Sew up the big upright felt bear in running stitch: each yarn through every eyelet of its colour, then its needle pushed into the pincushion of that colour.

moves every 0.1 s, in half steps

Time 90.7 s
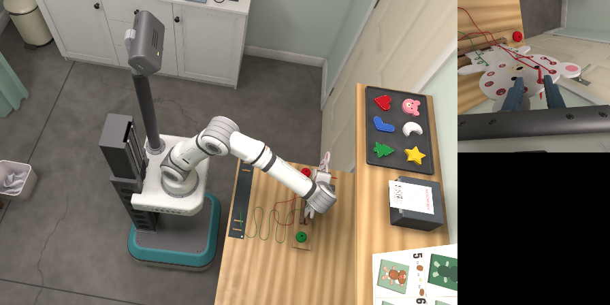C564 R607819380526572564510432572031e512752383

R468486428562502479500
R472490433557504483500
R483496443545504487500
R502512453524506497500
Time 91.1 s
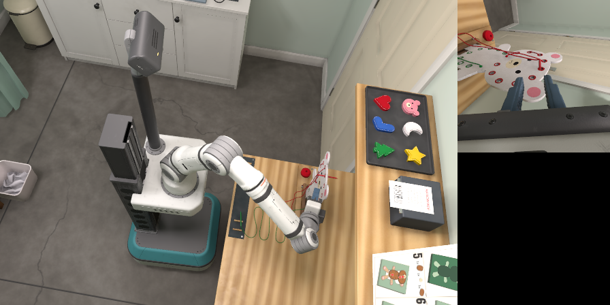C564 R602817366536538586501408540031e515757369

R522532457506510506500
R538550458492516516500
R546560456484520521500
R544556459482518519500
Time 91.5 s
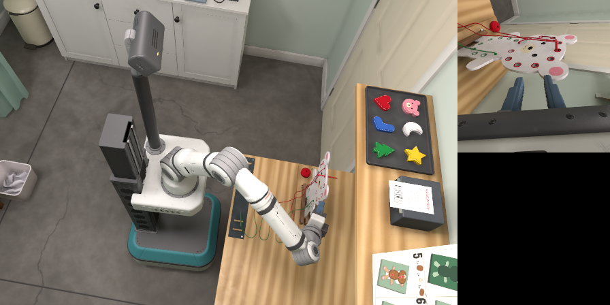C564 R608826357541543581513410541031e520762364

R537546469484514516500
R527524492487504513500
R521504516488494511500
R517484540487486513500
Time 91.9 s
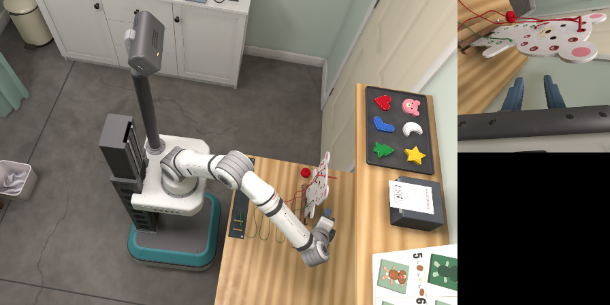C564 R615832354538554575524416549031e524765363

R514474558484478513500
R514466569483474515500
R514464572483472515500
R516464570483472515500
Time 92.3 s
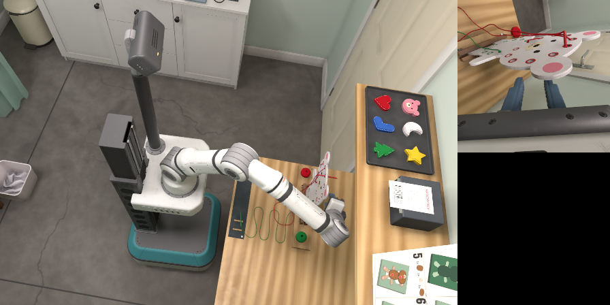C564 R618826368519566572522425563031e529765371

R515466568483472515500
R512470561486474514500
R511476553489478512500
R506490538493486507500
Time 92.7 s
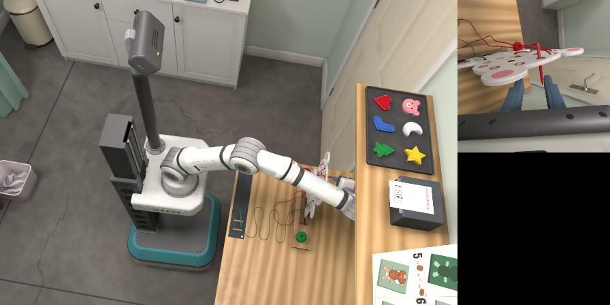C564 R621820380499575566517435574031e536768377

R502500526
R499504512499498502500
hold
hold
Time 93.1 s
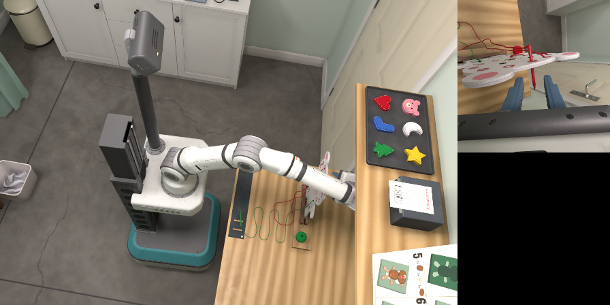C564 R621820384495576565515437576031e537768379

hold
hold
hold
R499504504
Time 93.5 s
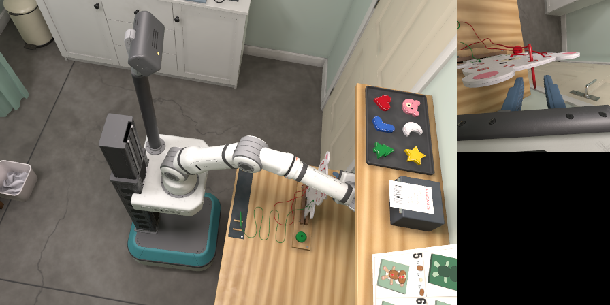C564 R621820384495576565516437576031e537768379

R497510508501500498500
R497516515502498497500
R495518518502496497497
R496518517
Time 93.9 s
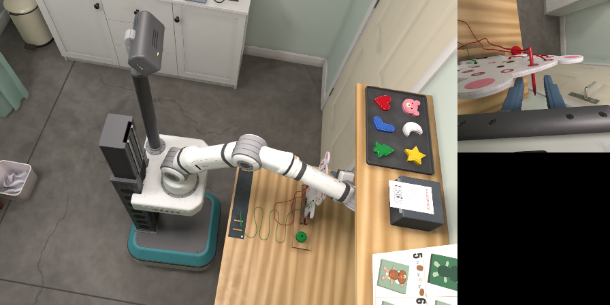C564 R620824387496575566513435575028e536767380

R497512512
R498506506498500499497
hold
R500500500500500500497
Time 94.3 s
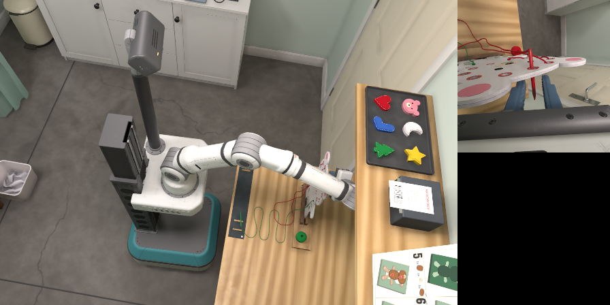C564 R620825388496576565513436576022e536767381

hold
R498500499500500500497
hold
R500498500500500500497
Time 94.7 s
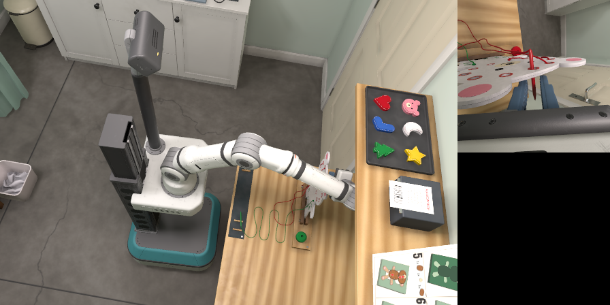C564 R620825388496576565513436576016e536767381

hold
R500500500500500500497
hold
R498498499500500500497
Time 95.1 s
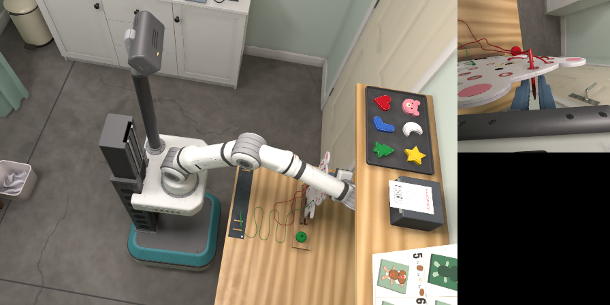C564 R620825388496576565513436575009e536767380

R500500500
R500500500500500500497
hold
hold
R502500501
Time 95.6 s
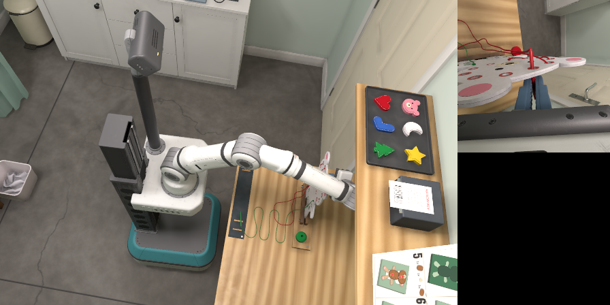C564 R620825388496576565513436575005e536767380

R507500500499502497500
R516500498500504493508
R523500498498512484500
R530498498497518476500
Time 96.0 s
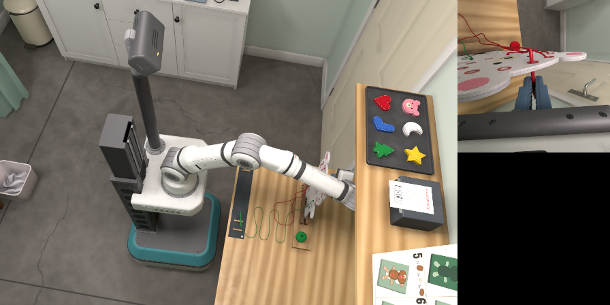C564 R623825388502576565512435575005e535766381

R537496498496514481500
R542498494499506490500
R539502488509502497500
R524500482524500497500
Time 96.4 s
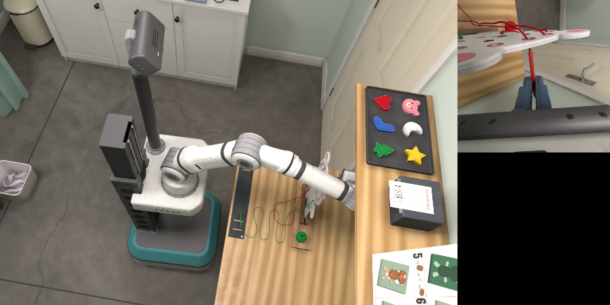C564 R631825387513575565511434574005e536768380

R508494474539498495500
R499494466555498493500
R496494459563498492500
R493492457566496491500
